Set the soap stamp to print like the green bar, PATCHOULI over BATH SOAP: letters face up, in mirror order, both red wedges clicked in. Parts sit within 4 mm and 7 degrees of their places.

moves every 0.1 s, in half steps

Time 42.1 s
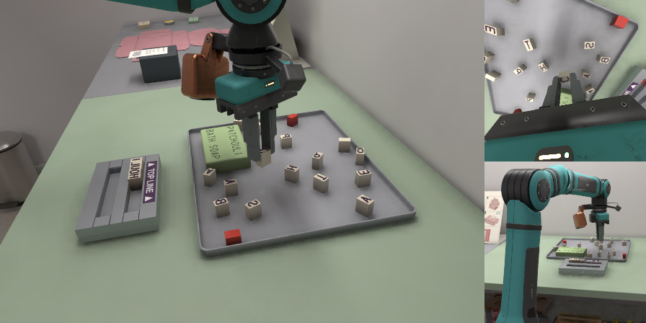C532 R500568369500600500421500439019

R455488498500588500500
R453496496500596500500
R451496496500598500500
R451498496500598500500
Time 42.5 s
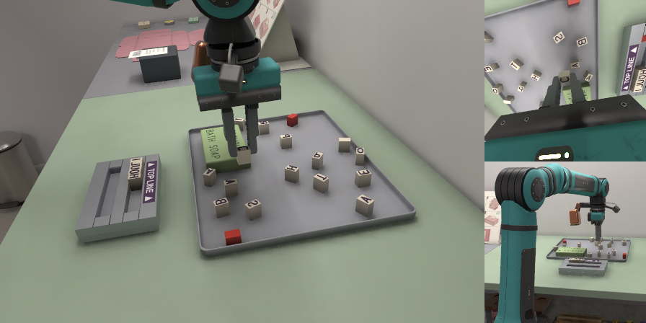C532 R492567368500600500401500487019

R451498496500598500500
R451498496500598500500
R451498496500600500500
R451496498500600500500
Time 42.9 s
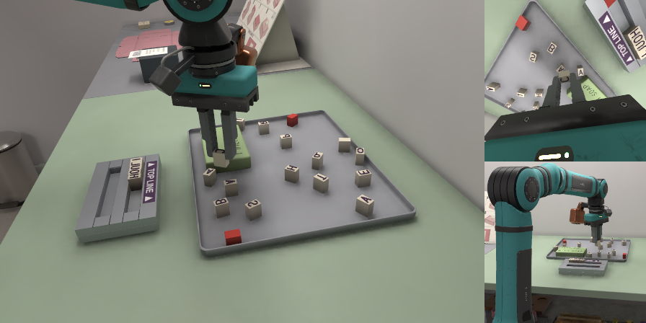C532 R485567368500600500410500543019

R449498498500600500500
R451496498500598498500
R449498496500598498500
R451496496500600500500
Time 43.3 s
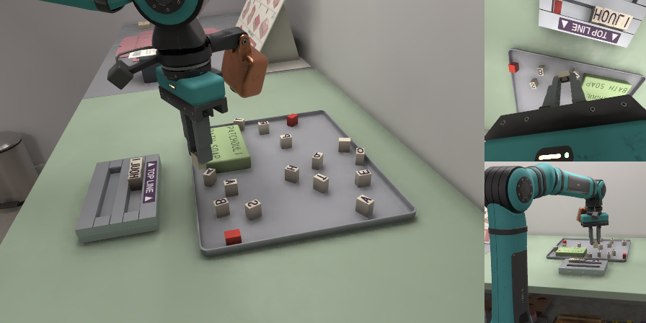C532 R477567367500600500449500586019

R449498496500600500500
R451498496500600500500
R451498496498600500500
R451498496500600500500
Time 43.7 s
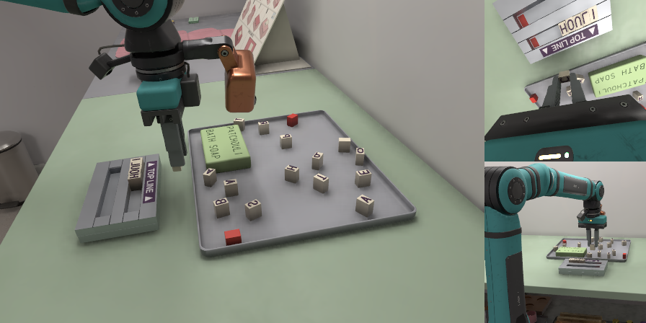C532 R469567366500600500505500600019

R451498496500600500500
R451498496500598500500
R451496496500598500500
R451498496500598502500
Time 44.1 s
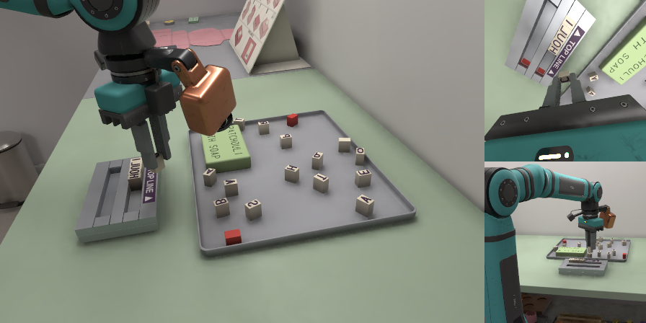C532 R461567366500600500559499581019

R451498498500598500500
R455504498500592500500
R460508499498582500500
R468512498500564502500
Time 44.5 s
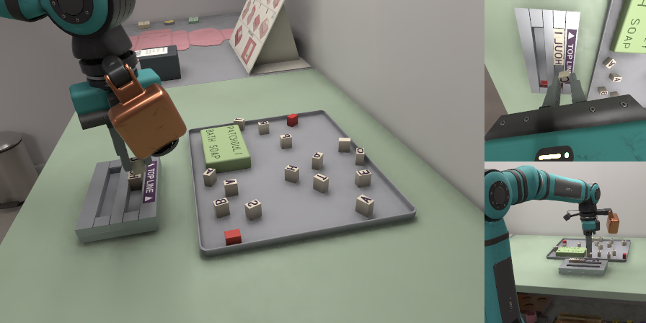C532 R453567365501600500592499538019

R476514499500548502500
R486510498500528500500
hold
hold
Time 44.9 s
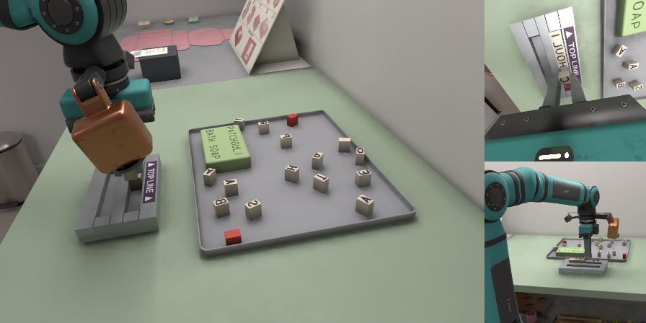C532 R450570365500600500598500518019

R498498500
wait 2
R498512502500502500500
R499526504
R499536504
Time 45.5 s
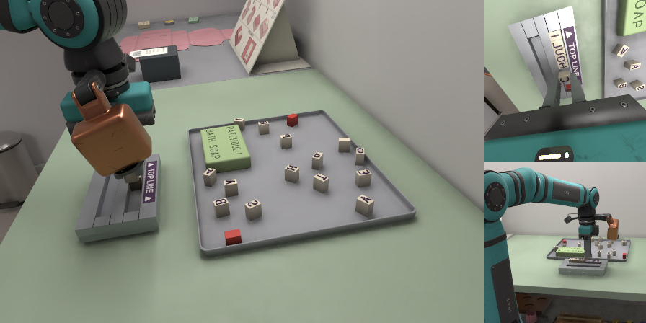C532 R450571365500600500599500517019

R499532504
R498526502
R499520504
hold
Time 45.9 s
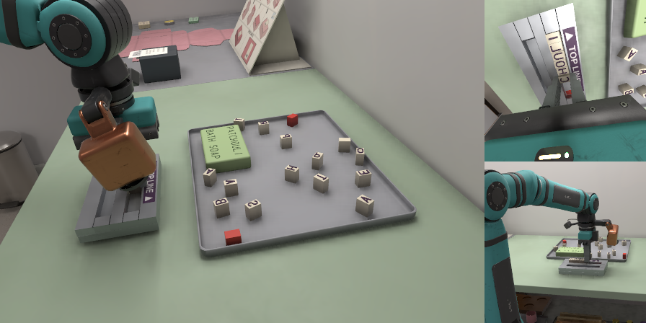C532 R450577365500600500599500517019

R498504502500500500510
R498500500500500500507
R498496500
R498482500
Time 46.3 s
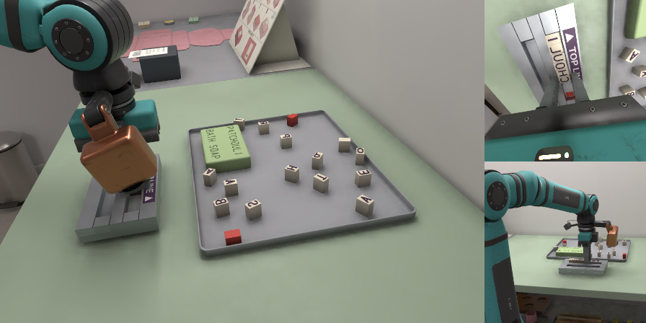C532 R450577366500600500599500517026

R500466500
R512458501500506500500
R528460501500512500500
R560470499500526500500
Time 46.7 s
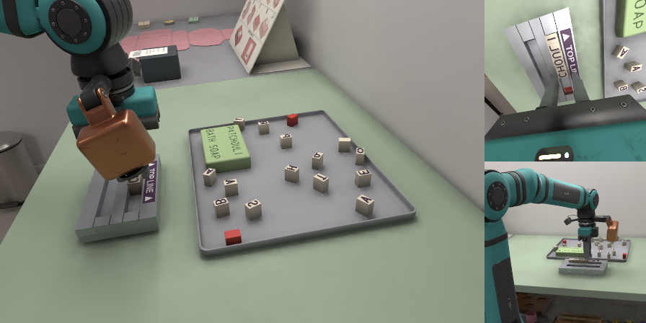C532 R452572366500600500599500514026

R593478499500538500500
R625486497500552500500
R649494498500560500500
R661498496500566500500
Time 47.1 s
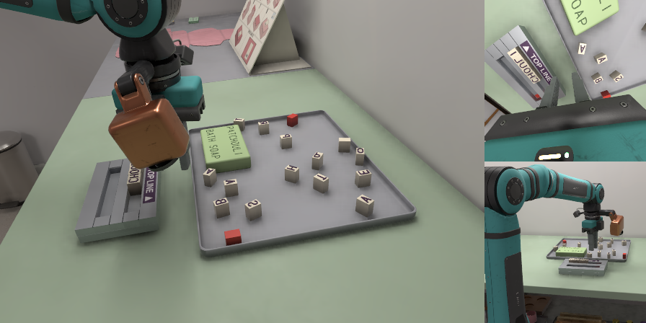C532 R471569365500600500599500488026

R667498497500568498500
R667500497500570498500
R665500498500568498500
R653508497500564498500
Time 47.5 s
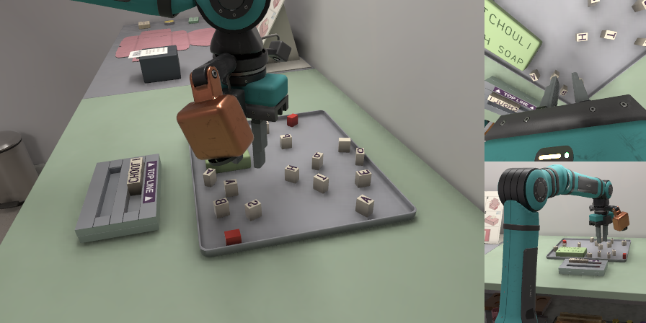C532 R499569365500600500586500450026

R637516497500556498500
R607526499502544498500
R578528498502532500500
R544522501502518500500
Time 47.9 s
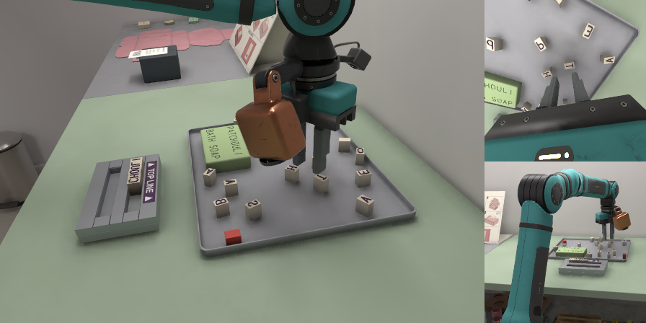C532 R519573365500600500569500427026

R520510500
R504502500500502498500
hold
R498498500
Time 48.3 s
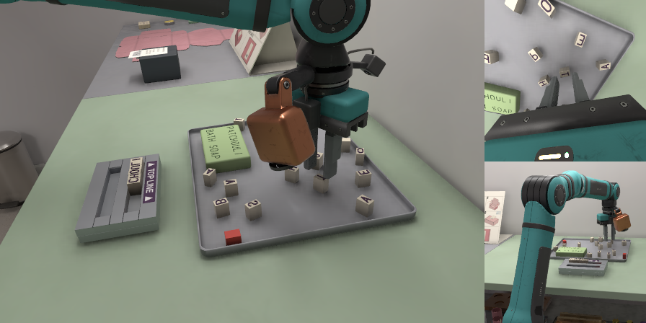C532 R522575365500600500566500425026

hold
R498502500
R498510500500502500500
R498522500
R498530500
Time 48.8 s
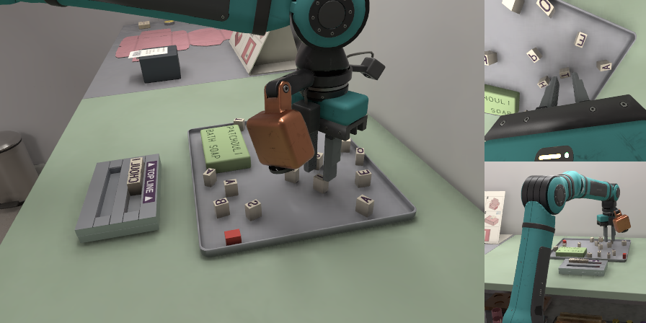C532 R522576365500600500565500424026

R498528500
R498516500
R498504500500500500474
hold
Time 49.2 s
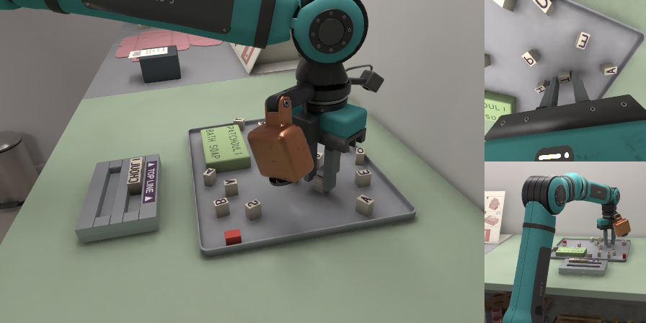C532 R522580365500600500565500424025

R498498500
hold
R498486500
R498466500
R492446501500496500500
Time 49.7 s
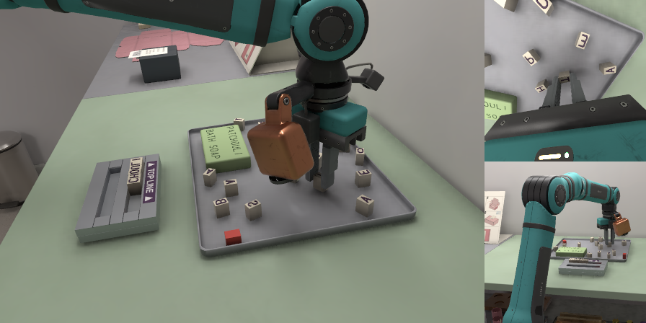C532 R522579365500600500565500424019

R478432501500492500500
R452436500500480500500
R421448498500468500500
R389464496500454500500
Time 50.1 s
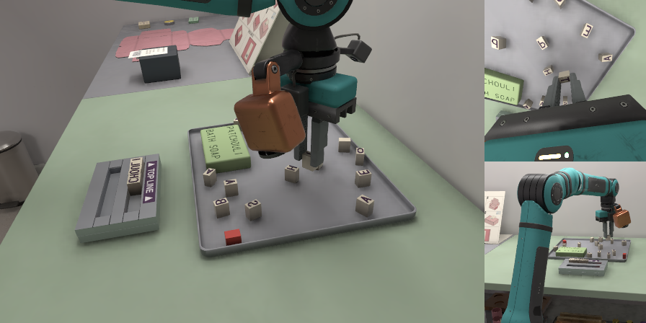C532 R516569365500600500572500431019

R360480495500444500500
R342492493500436500500
R332496493500432500500
R330498493500432500500
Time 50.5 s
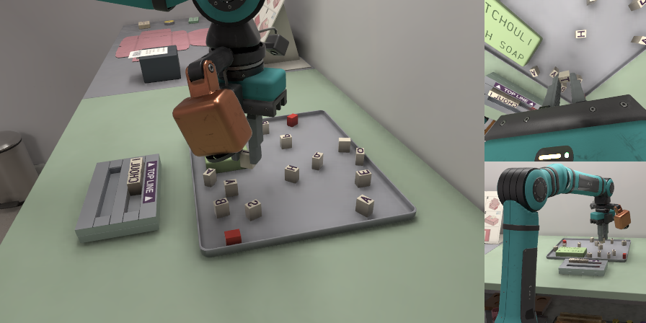C532 R491567364500600500592500460019

R332498493498432500500
R338502496498434500500
R352504496498438500500
R375510497500448502500
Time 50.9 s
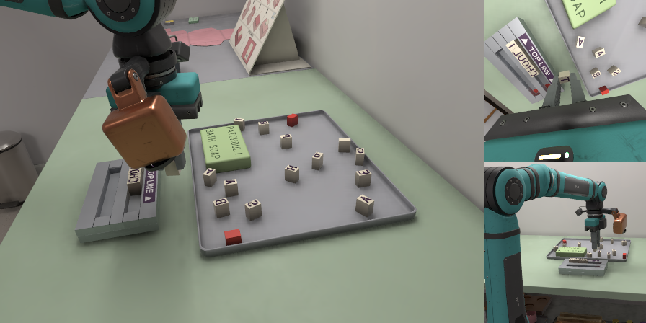C532 R464567362501600500600499498019

R403514496500460502500
R435514498500474502500
R466508498
hold
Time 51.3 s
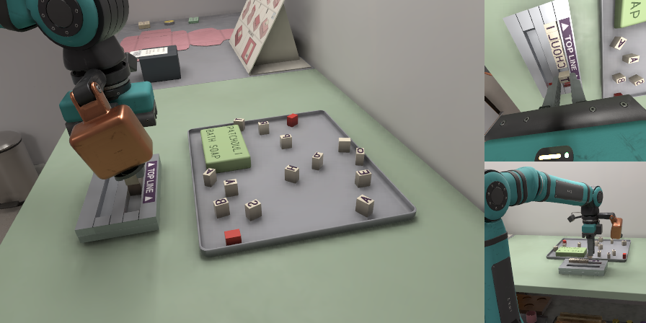C532 R451570362500600500599500517019

hold
hold
R498512502
R498526502
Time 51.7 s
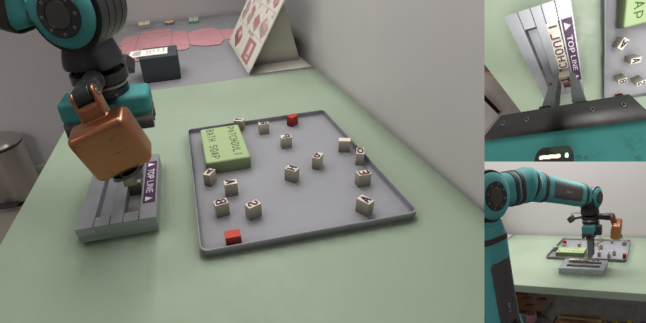C532 R451571362500600500599500517019

R498536502
R498532502
R499524504
R499518504500500498500
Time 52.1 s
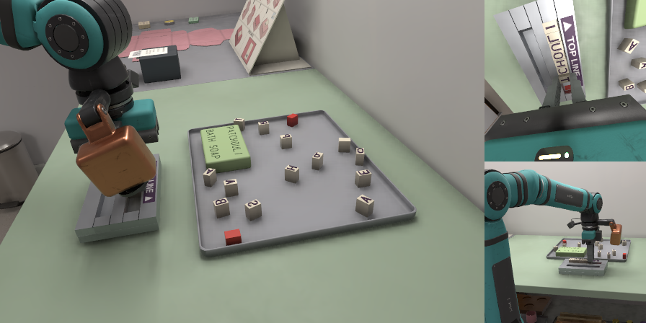C532 R451576362500600500599500517019

R499512504
R498504502500500498510
R498500500500500500507
R498496500
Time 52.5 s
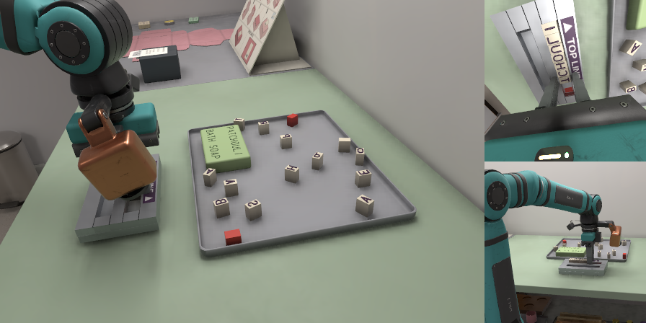C532 R451578362500600500599500517026

R498482500
R500466500
R510458501
R524460501
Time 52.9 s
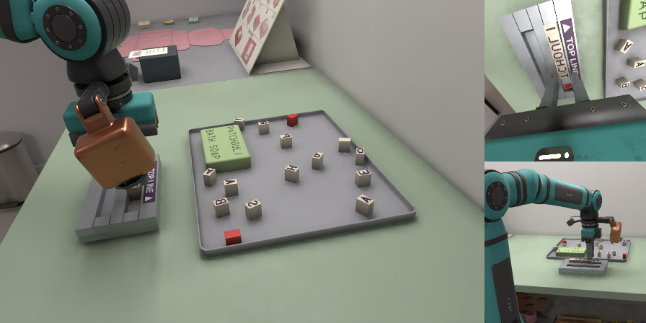C532 R452573363500600500599500517026

R553470503
R577478506
R606488507
R624496509
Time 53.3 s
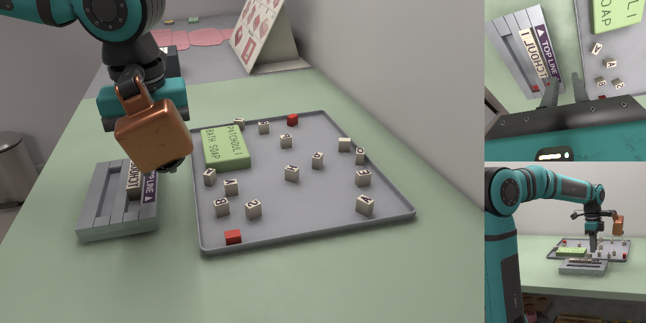C532 R465569363500600500599500517026

R628506508
R616516508
R592524507
R567528504
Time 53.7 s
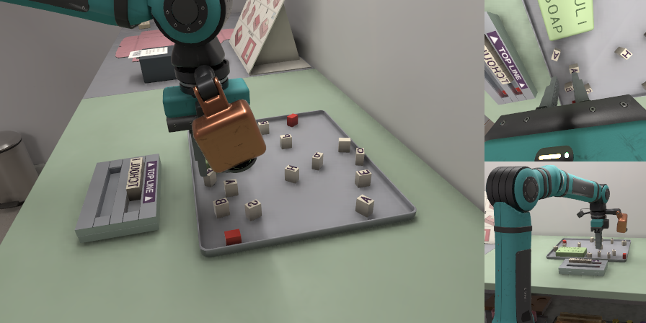C532 R484572365499600500599501517026

R539522503
hold
hold
hold
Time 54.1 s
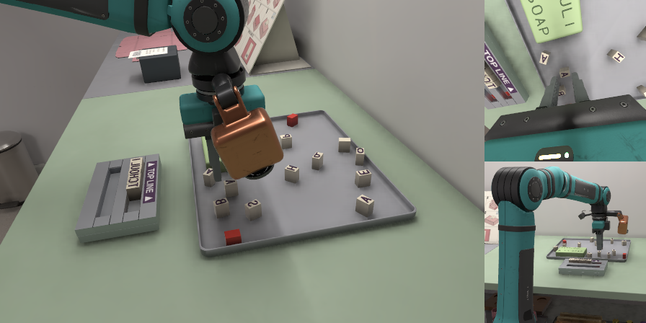C532 R488575365500600500599500517026

R498506500
R498516500500498500500
R498528498
R498532498
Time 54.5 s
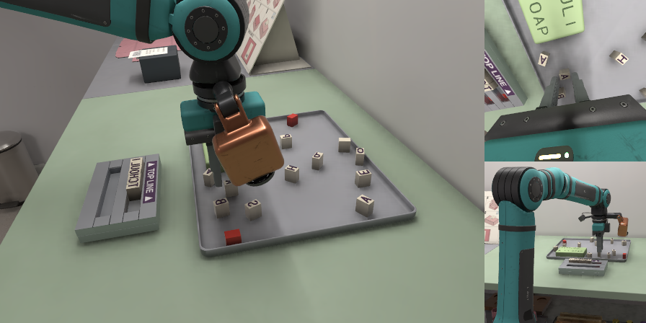C532 R488578365500600500598500518026

R498524500
hold
hold
hold
R498498500500500500474
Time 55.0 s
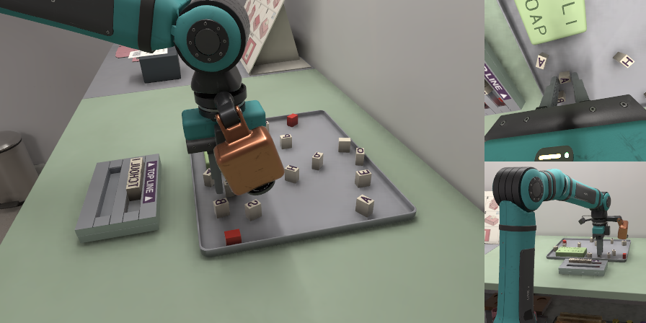C532 R488580365500600500598500518026

hold
hold
hold
R498486500
R498466500
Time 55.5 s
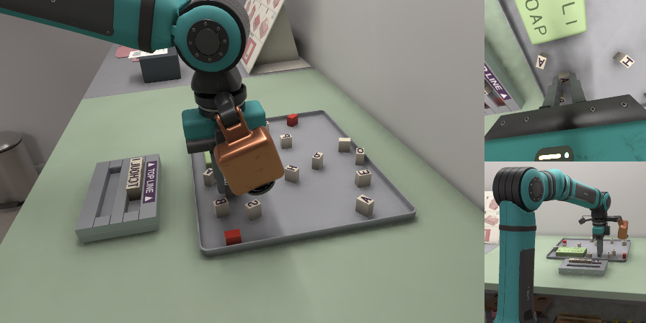C532 R488580365500600500598500518019

R492444499
R481432496
R459436493
R434448488
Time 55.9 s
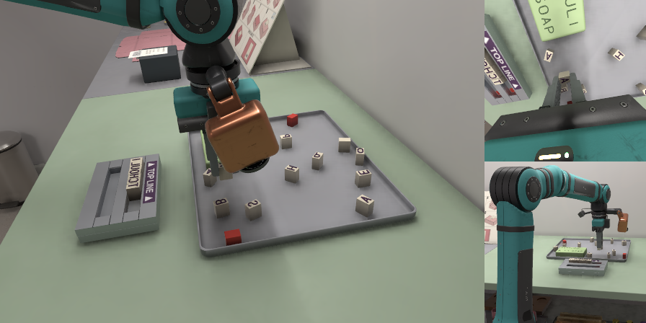C532 R485571365500600500598500518019

R405466484
R380482479
R370494478
R374504479
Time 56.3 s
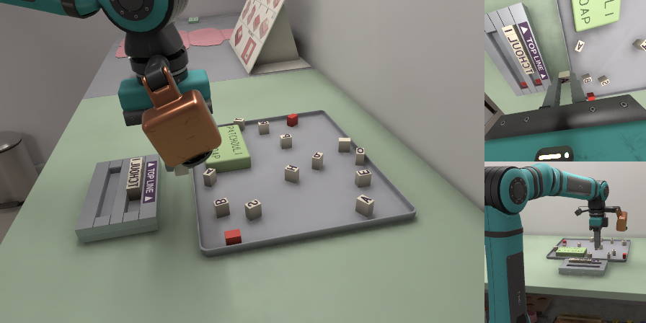C532 R468567361500600500598500518019

R395510481
R420516486
R446514491500502500500
R471508496
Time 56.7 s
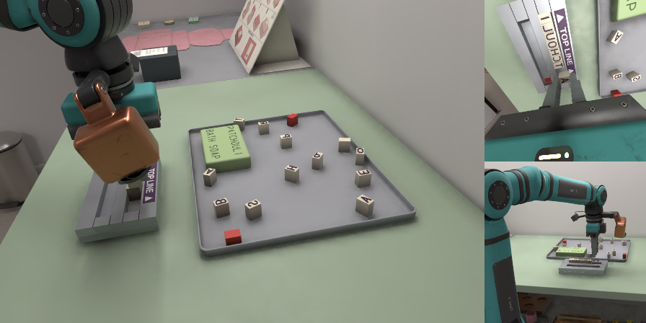C532 R453569358500600500598500517019

hold
R496498500
hold
hold
R496512502
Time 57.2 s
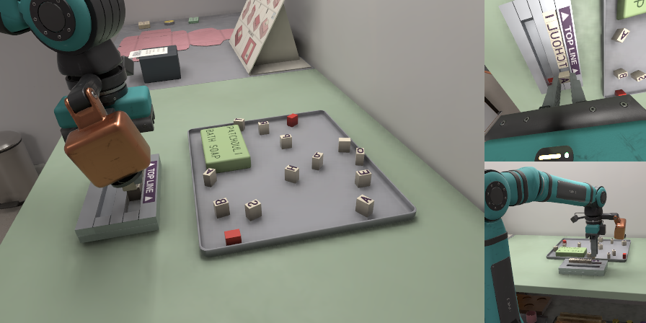C532 R451570358500600500599500517019

R497526504500498500500
R497536504
R497532504
R499526504
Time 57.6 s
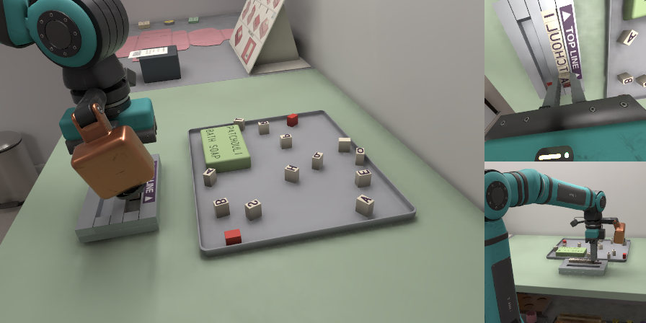C532 R451575359500600500598500518019

R497518504
R499512504
R498504502500500500510
R498500500500500500507
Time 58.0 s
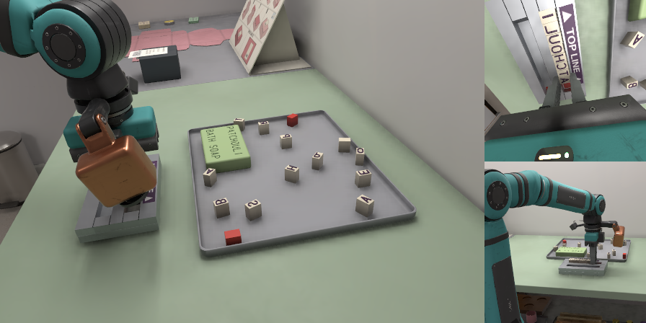C532 R451578359500600500598500518027

hold
hold
R498494500
R498480500
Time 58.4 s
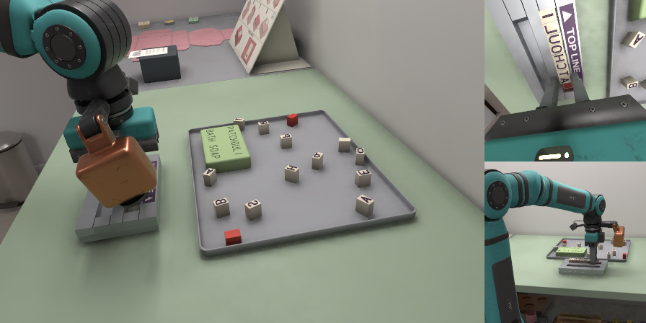C532 R451577359500600500598500518026

R500466502
R509458507
R520460516
R544468529
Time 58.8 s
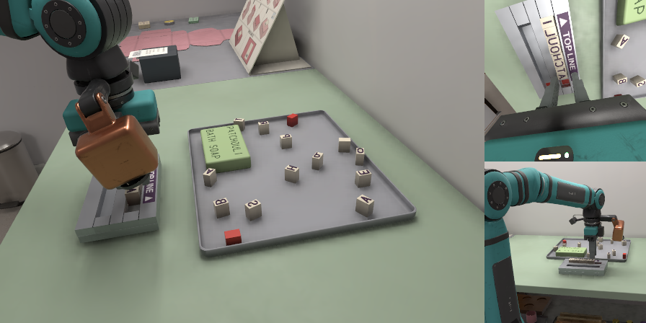C532 R453571361500600500598500518026

R566476542
R590486559500502500500
R607494569
R616498576
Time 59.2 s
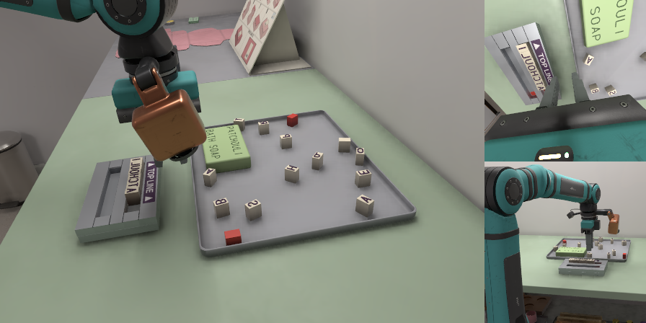C532 R468569370500600500599500517026

R619498578
R619498580
R619498580
R621500580
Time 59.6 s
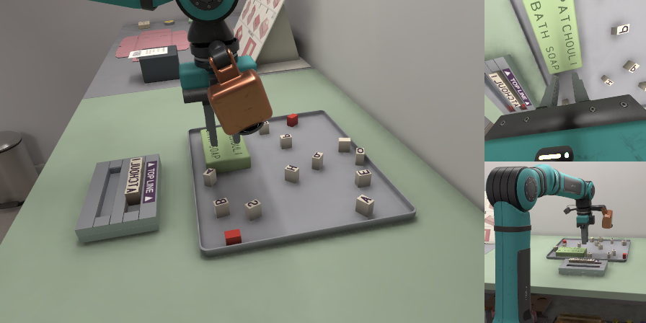C532 R489569384500600500599500517026

R619502578
R610508571500502498500
R597516565
R577524549
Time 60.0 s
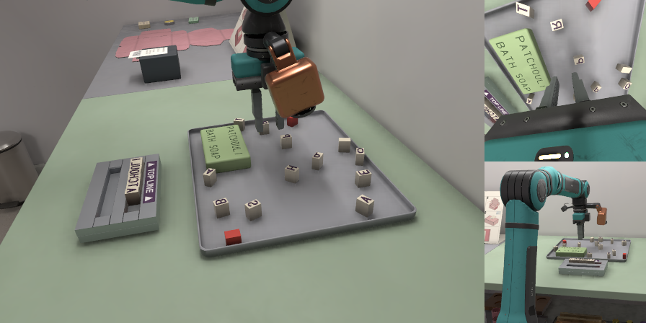C532 R507571396500600499599500516026

R557528537
R533522520
R513510510502500500500
hold
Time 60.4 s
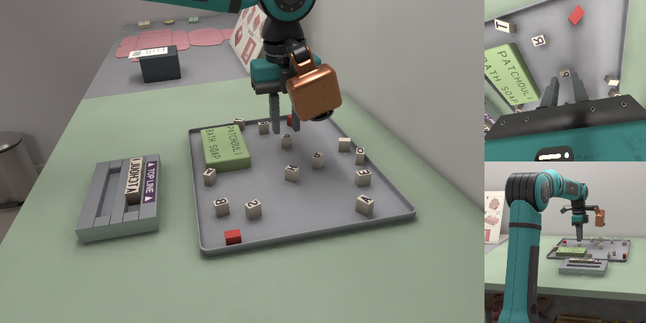C532 R513575400500600500599500516026

hold
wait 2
R498498498
R498498496
hold
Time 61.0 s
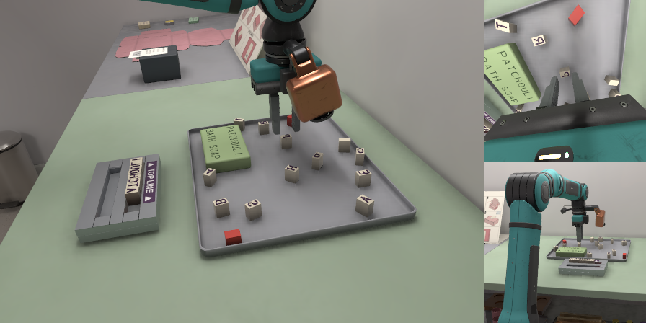C532 R513575399500600500599500516026

hold
hold
R498506500
R500514500
R500526500
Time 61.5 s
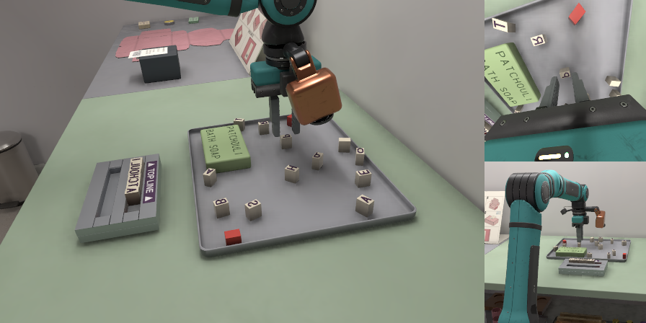C532 R513576399500600500599500516026

R500530500
R498524498
hold
hold
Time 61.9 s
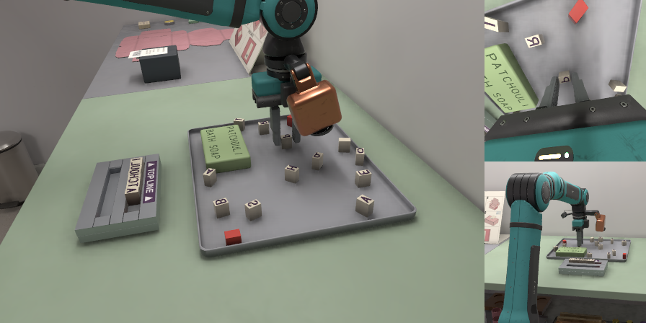C532 R513580399500600500599500516026

R498496500
R498496500500500500474
hold
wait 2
R498494498
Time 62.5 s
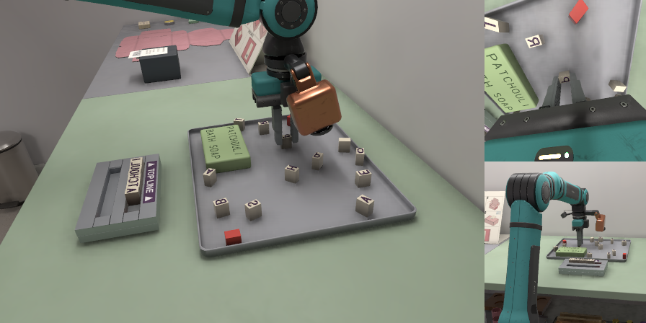C532 R513580399500600500599500516019

R498476498
R498454498
R489438493
R476434483
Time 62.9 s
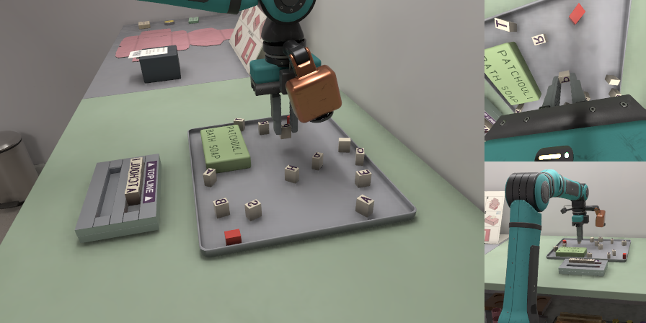C532 R512574399500600500599500516019

R454442467
R431456450
R407472435
R391486421
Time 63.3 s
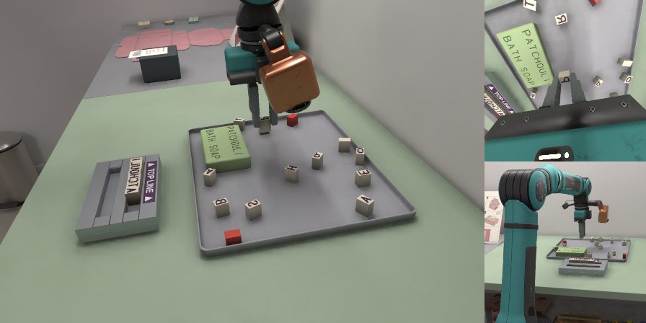C532 R501567391500600500599500516019

R381494416500498500500
R378498412
R378498412
R378498412
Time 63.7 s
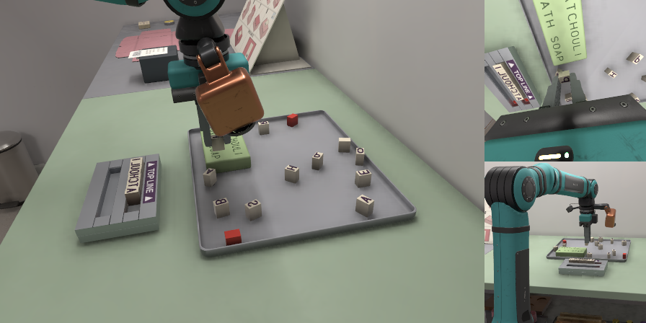C532 R481567376500600501599499517019

R378498414
R378500414
R387504421
R399508430
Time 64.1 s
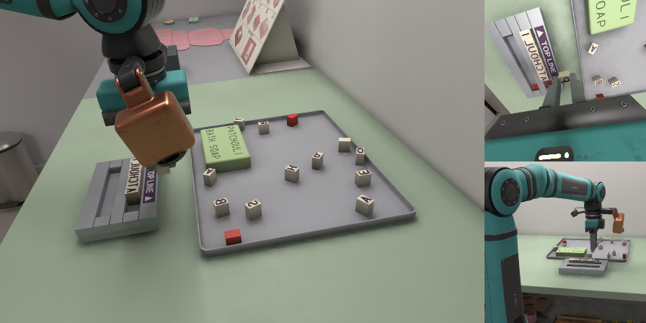C532 R461567362500600501599499517019

R421512445
R440514459
R467510476
R482506488
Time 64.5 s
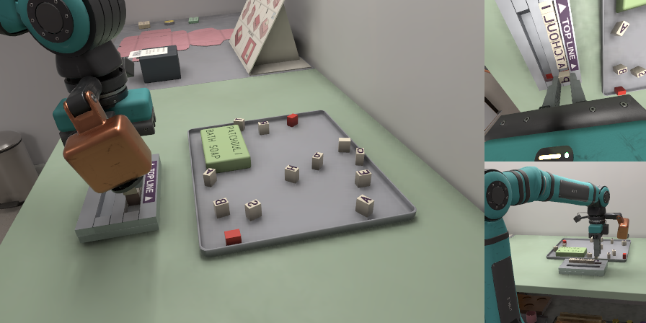C532 R452570355500600501599500517019

hold
hold
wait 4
R500498502
hold
